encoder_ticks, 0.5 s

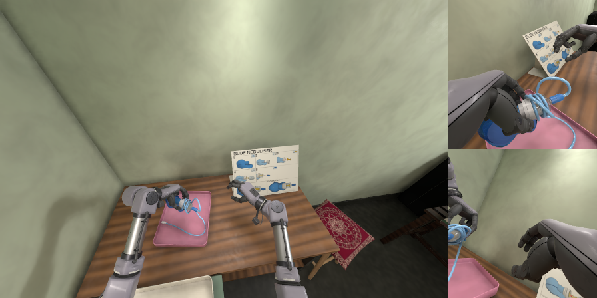R joints 32 -7 70 72 -53 -55, 676 17 193, 31 74 -60, 57 36 74, 38, tips 15 20 125, 23 73 125, 5 73 125, -11 40 66, -27 38 59. L joints 28 13 93 40 -82 -4, 609 244 181, -3 -36 -93, -96 28 -8, 35, tips 14 -15 124, 23 -71 126, 5 -60 126, -12 -43 56, -28 -41 51. Torso joints 504. Base. Head 6 40. Camera 245 9 828, 76 8 -64, 10 -99 0
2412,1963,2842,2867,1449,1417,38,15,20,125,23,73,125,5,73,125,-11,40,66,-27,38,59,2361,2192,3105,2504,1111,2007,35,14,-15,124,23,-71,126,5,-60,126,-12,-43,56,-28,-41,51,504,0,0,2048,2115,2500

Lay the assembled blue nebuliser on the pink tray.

2412,1963,2842,2867,1449,1417,38,15,21,125,23,73,125,5,74,125,-12,40,66,-27,38,59,2466,2163,2824,2488,1246,1891,19,17,-42,118,22,-56,122,5,-48,121,-12,-44,56,-28,-41,51,504,0,0,2048,2114,2500
